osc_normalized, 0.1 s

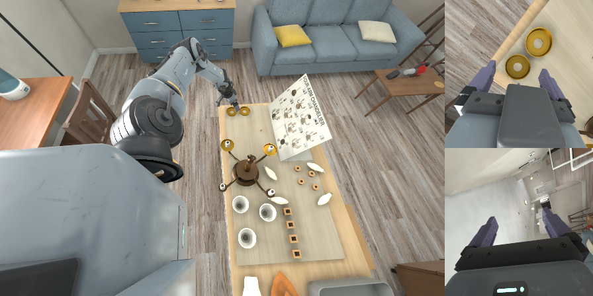R 579 -395 1482, 98 -5 18, 18 24 -95, 94. L 295 785 891, 30 17 -94, 49 -87 0, 94. Base. Head 85 63. Camera 165 62 1724, 4 44 -89, 100 -9 0

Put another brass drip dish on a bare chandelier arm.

[0.000, 0.000, 0.000, 0.000, 0.000, 0.000, -1.00, -0.001, 0.000, -0.077, 0.000, 0.000, 0.000, -1.00, 0.000, 0.000, 0.000, 0.000, 0.000]
